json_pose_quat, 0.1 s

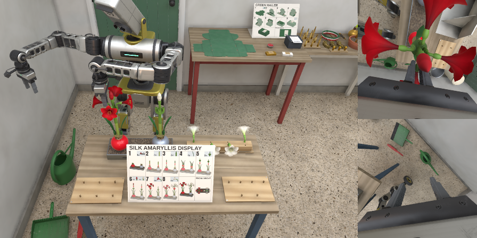R 191 -584 270, 0 0 -100, -45 -89 0, 64. L 356 -83 363, 7 5 -100, 99 14 8, 12. Base. Camera 1368 377 1254, -73 -7 -68, -12 99 3
{"right": {"position": [0.191, -0.584, 0.270], "rotation": [0.000, 0.973, -0.232, 0.001], "gripper": 0.064}, "left": {"position": [0.356, -0.083, 0.363], "rotation": [0.011, 0.653, 0.756, 0.040], "gripper": 0.012}, "base": [0.000, 0.000, 0.000]}

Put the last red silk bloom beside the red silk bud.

{"left": {"position": [0.352, -0.089, 0.362], "rotation": [0.009, 0.652, 0.755, 0.069], "gripper": 0.000}}
